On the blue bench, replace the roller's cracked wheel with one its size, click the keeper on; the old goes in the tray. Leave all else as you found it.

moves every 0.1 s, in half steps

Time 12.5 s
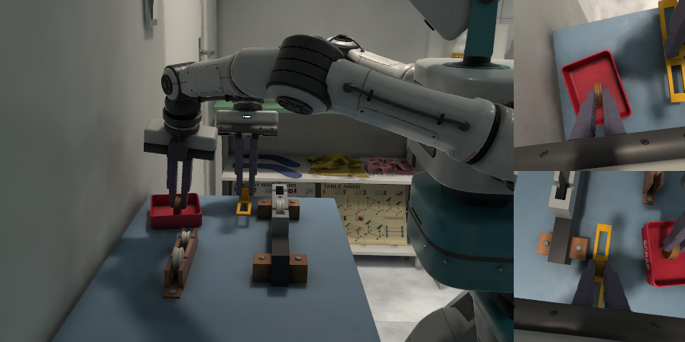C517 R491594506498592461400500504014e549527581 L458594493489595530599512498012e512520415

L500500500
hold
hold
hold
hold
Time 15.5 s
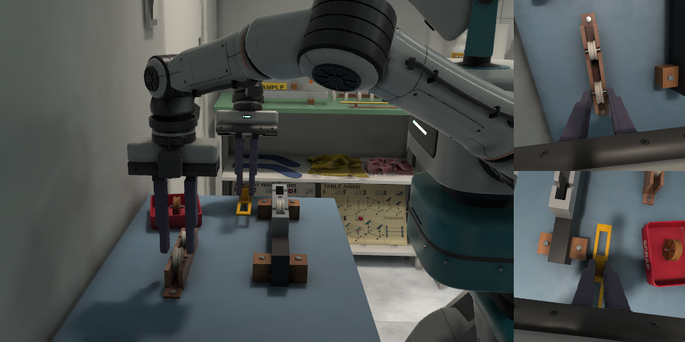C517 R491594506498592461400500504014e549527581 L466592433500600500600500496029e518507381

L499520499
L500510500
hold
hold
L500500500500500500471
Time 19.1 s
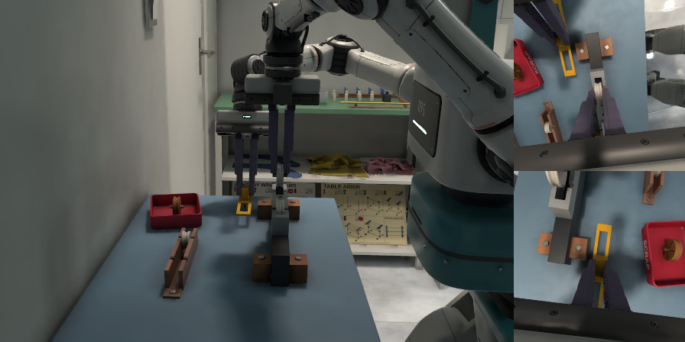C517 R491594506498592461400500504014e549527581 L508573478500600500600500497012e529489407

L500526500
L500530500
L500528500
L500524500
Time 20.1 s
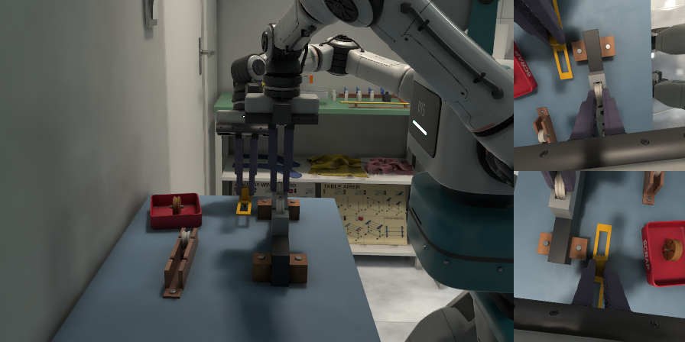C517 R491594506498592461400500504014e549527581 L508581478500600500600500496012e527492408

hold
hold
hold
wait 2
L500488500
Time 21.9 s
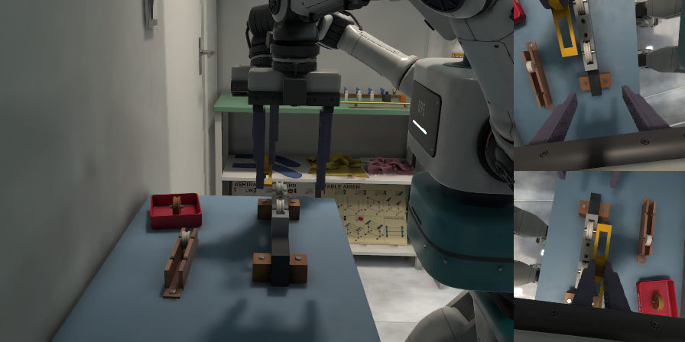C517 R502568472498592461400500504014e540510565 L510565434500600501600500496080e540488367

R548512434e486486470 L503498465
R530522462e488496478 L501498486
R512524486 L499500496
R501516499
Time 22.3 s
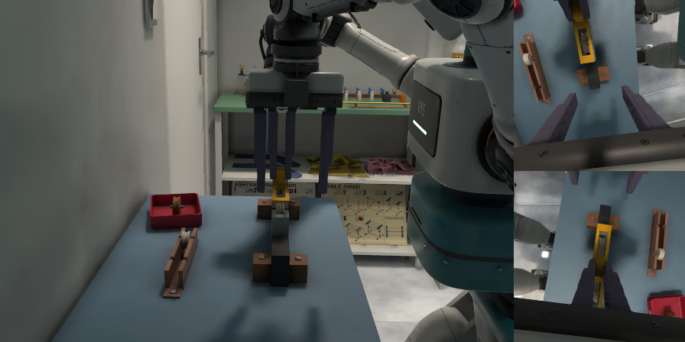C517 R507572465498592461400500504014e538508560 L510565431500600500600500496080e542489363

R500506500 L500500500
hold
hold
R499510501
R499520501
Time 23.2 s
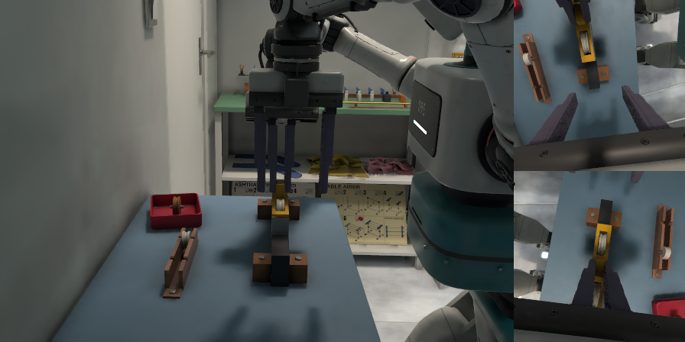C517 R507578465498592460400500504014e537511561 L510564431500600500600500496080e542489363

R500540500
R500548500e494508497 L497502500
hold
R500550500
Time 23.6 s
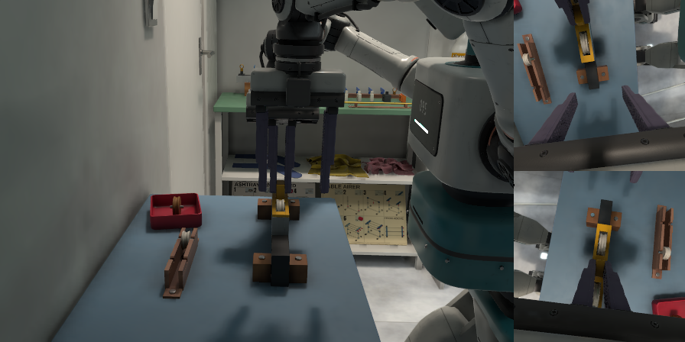C517 R507578465498592460400499504014e537511561 L510565431500600500600500496080e542489363

hold
R496502498500500500500 L496502498
hold
R496502498500500500500
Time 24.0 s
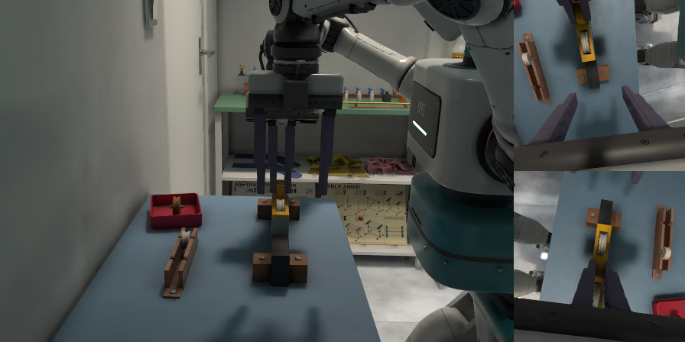C517 R507578465498592460400500504014e537511562 L510565430500600500600500497080e542490363

hold
hold
R497502500 L499502501
R499500501
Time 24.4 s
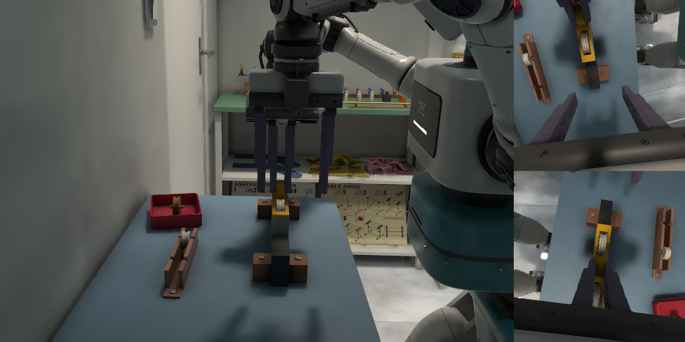C517 R507578465498591460400500504014e537511562 L510565431500600500600500496080e542489363

hold
R499498501
R499496501
hold
hold
R499496501500500500514
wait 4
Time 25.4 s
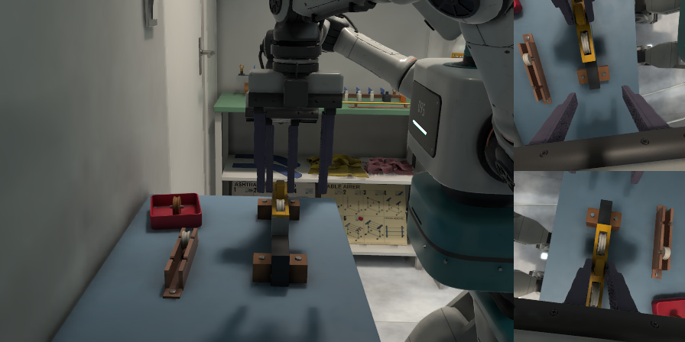C517 R507577465498591460400500504028e537511562 L510565431500600500600500496080e542489363

hold
R500494500500500500506
R500484500
R501468501500500500517
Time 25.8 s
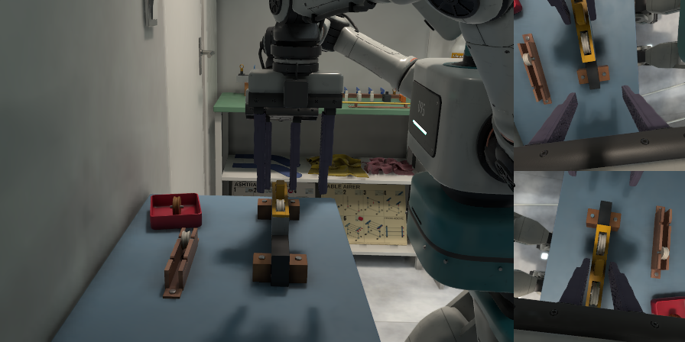C517 R507576465498591460400500504034e538511562 L510565431500600500600500496080e542489363

R504444507e515476502
R510430523500500500514e526472514
R521432549e540484537
R527444568500500500515e548496551
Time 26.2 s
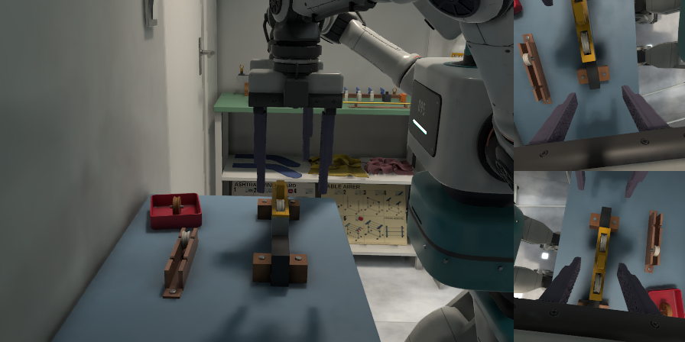C517 R509562471498591460400499504065e543506566 L510565431500600500600500497080e542489363

R528452572e549502550
R526462560e542504540
R517474542
R509486524
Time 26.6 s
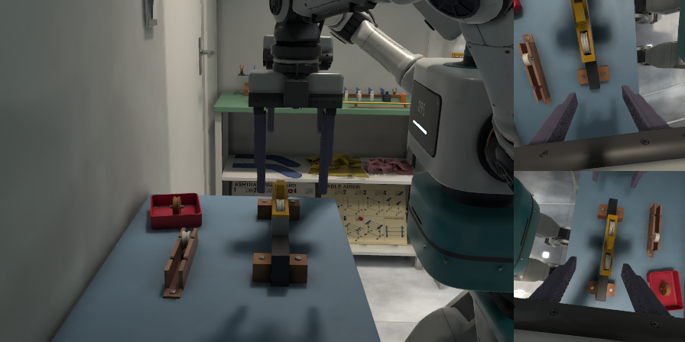C517 R515553484497591459400499504080e553507575 L510565431500600500600500497080e542489363

R504496510
hold
hold
hold
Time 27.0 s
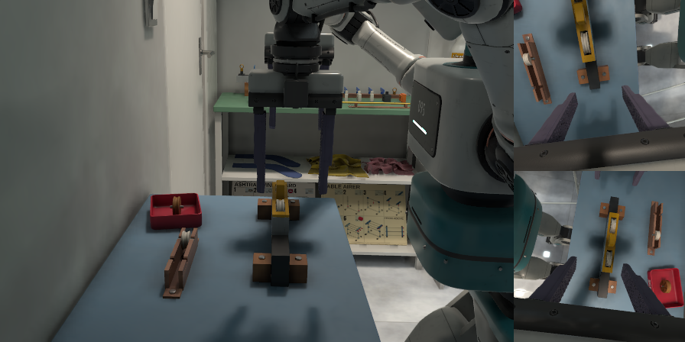C517 R515553485498591459400499504080e554507576 L510565431500600500600500497080e542489363

hold
hold
hold
hold
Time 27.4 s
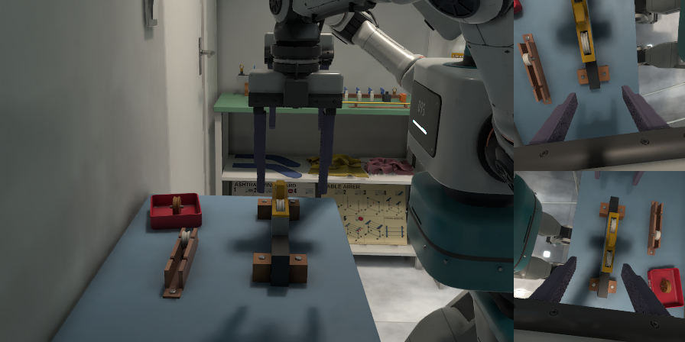C517 R515553485498591460400499504080e553507576 L510565431500600500600500497080e542489363

hold
hold
hold
hold
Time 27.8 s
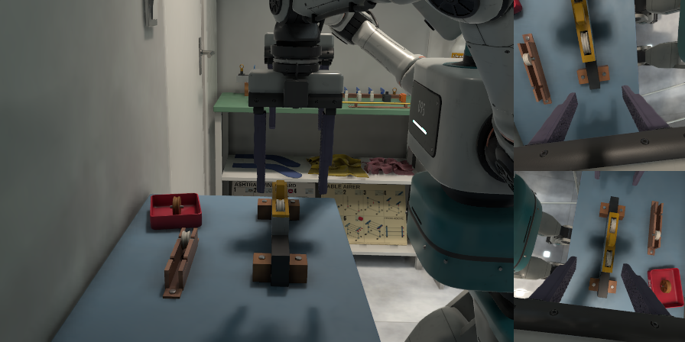C517 R515553485498591460400499504080e553507576 L510565431500600500600500497080e542489363

done
